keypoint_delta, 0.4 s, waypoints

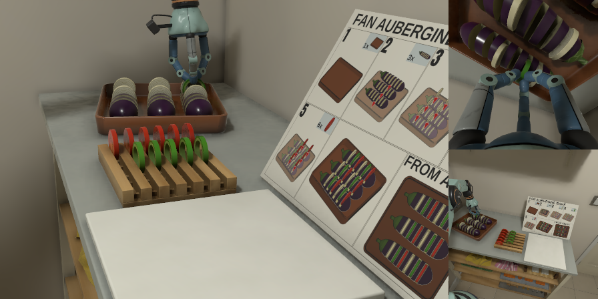R -64 266 1258, 11 99 -12, -15 14 98, 5, tips 0 -14 147, 7 6 144, -6 6 144. Base. Camera 346, 1 33 94, 100 -2 0

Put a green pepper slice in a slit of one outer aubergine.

R500502500502497484497501516t500491499i510505501m489505501
